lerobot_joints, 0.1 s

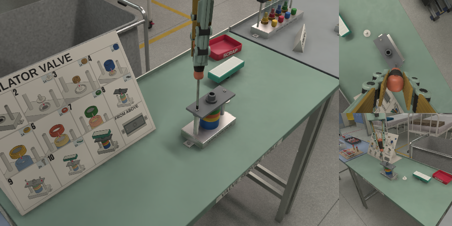R joints -31 46 65 0 70 161, 843 494 288, 0 0 -100, -77 64 0, 31. Torso joints 157. Camera 379 1066 736, 53 -54 -66, -71 -70 0
{"j1.pos": -31.2, "j2.pos": 45.6, "j3.pos": 64.8, "j4.pos": 0.0, "j5.pos": 69.7, "j6.pos": 161.2, "grip.pos": 18, "t1.pos": 156.6}

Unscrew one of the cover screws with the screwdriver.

{"j1.pos": -31.4, "j2.pos": 45.8, "j3.pos": 64.9, "j4.pos": 0.0, "j5.pos": 69.4, "j6.pos": 140.2, "grip.pos": 0, "t1.pos": 156.4}
